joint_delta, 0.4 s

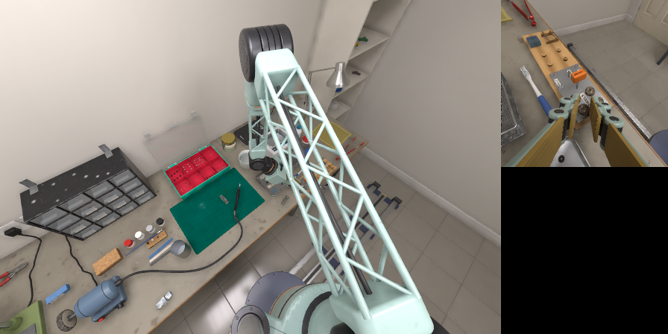R joints -36 72 112 -77 43 5, 630 160 808, 23 -66 -72, -94 -34 0, 21. Torso joints 340. Base. Camera 47 234 1758, 53 19 -83, 34 -94 0

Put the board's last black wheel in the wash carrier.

R500504498495498505490
